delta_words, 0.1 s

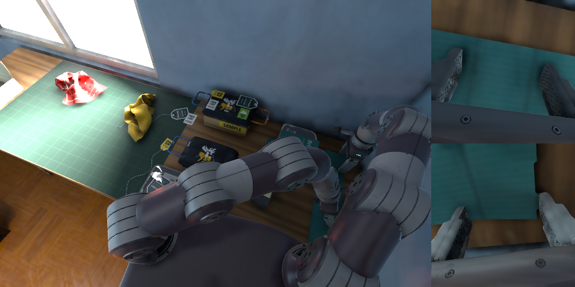R 512 746 396, -2 100 -7, 37 7 93, 82. L 418 756 201, 47 86 -19, -36 0 -93, 93. Base. Camera 776, 0 84 54, 100 0 0

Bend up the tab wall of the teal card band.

R left 7 up 21 near 17 tipnear 1 tipleft 1 close 2 L left 1 down 6 tipaway 0 open 1
